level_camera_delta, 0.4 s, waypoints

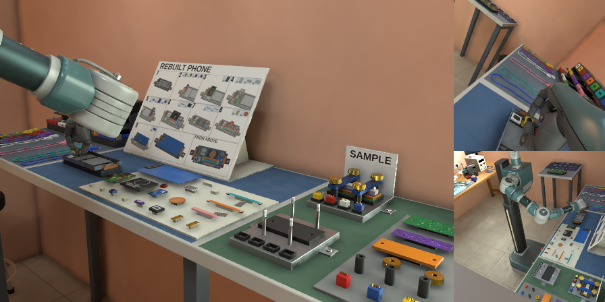R -406 300 1145, -22 97 14, -71 -26 65, 2, tips 17 34 107, 19 57 108, 7 45 65, -10 41 58, -22 41 52. Base. Camera 332, 0 25 97, 100 -1 0

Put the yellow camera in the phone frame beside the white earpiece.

R500508500500501499498t500504498i500496498m500500500r500500500l500500500 B500500500
